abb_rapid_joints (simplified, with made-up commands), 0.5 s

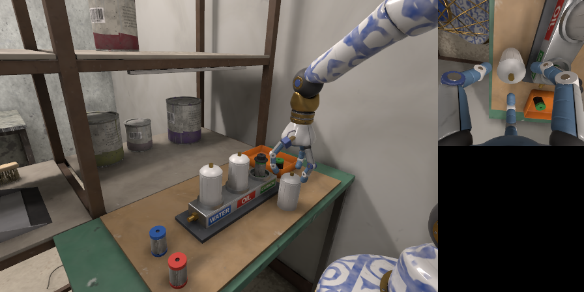R joints 37 12 16 116 -4 53 4, 411 -146 136, 0 0 -100, 92 -40 0, 76, tips 0 -46 146, 40 23 146, -40 23 147. Torso joints 471. Base. Camera 151 445 460, 64 -67 -38, -72 -70 3
MoveAbsJ [36.9,11.5,15.7,116.2,-3.7,52.7,4.1], v10, fine, tool0;
g_MoveTo 76.4;
Set_thumb [0.0,-45.6,146.4];
Set_index [40.1,23.1,146.4];
Set_middle [-40.4,23.3,146.6];
Set_torso [471.3];
Set_base [0.0,0.0,0.0];

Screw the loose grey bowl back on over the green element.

MoveAbsJ [39.3,16.1,18.7,119.6,-6.9,45.2,7.0], v100, fine, tool0;
g_MoveTo 60.3;
Set_thumb [0.0,-36.3,146.5];
Set_index [33.0,18.5,146.5];
Set_middle [-33.3,19.2,146.6];
